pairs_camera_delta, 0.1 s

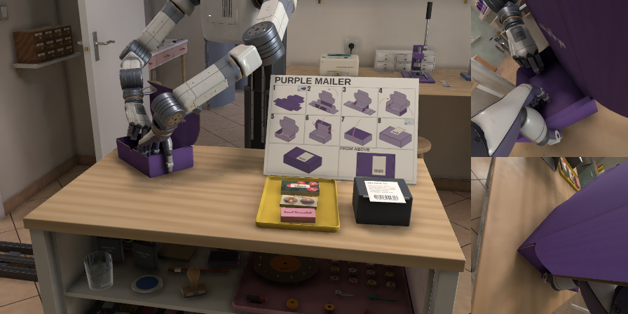R -320 -35 1600, -29 92 26, 62 38 -69, 8, tips 17 39 124, 23 62 124, 6 61 123, -10 43 54, -22 42 51. L -217 24 1460, 8 92 38, 63 25 -73, 62, tips 15 -9 125, 21 -83 126, 4 -90 124, -12 -82 122, -27 -83 109. Base. Camera 541, -1 -94 -34

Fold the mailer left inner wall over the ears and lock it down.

R: position x=+0 y=+5 z=+1 rotation rx=-0.1 ry=+0.4 rz=-0.6 grip=-8 thumb thumb_x=+0 thumb_y=+15 thumb_z=-5 index index_x=-1 index_y=+0 index_z=+0 middle middle_x=+0 middle_y=+0 middle_z=+0 ring ring_x=+0 ring_y=+0 ring_z=+2 little little_x=+1 little_y=-1 little_z=+1 | L: position x=+1 y=+5 z=+2 rotation rx=-0.7 ry=+0.6 rz=-1.3 grip=-4 thumb thumb_x=+0 thumb_y=-4 thumb_z=+0 index index_x=+0 index_y=+0 index_z=+0 middle middle_x=+0 middle_y=+1 middle_z=+1 ring ring_x=+0 ring_y=+0 ring_z=+0 little little_x=-1 little_y=+0 little_z=+0 | base forward=+0 left=+0 turn_left=+0.0
